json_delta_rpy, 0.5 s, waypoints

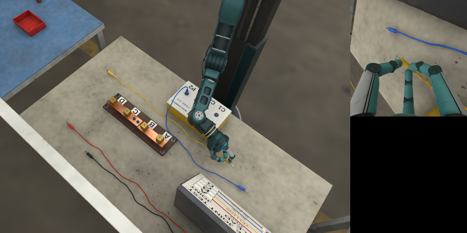R 426 326 53, 0 56 -83, 0 -83 -56, 14, tips 0 -25 152, 9 5 150, -9 5 150. Base. Camera 906 392 1228, -37 -28 -89, -66 75 4

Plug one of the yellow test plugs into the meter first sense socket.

{"arm": {"position": {"x": 18.1, "y": -5.6, "z": 37.2}, "rotation": {"roll": -4.9, "pitch": -1.4, "yaw": 0.8}, "grip": 0.00, "thumb": {"thumb_x": 0.0, "thumb_y": 0.0, "thumb_z": 0.3}, "index": {"index_x": -9.3, "index_y": -4.2, "index_z": -5.7}, "middle": {"middle_x": 10.6, "middle_y": -4.8, "middle_z": -6.4}}}
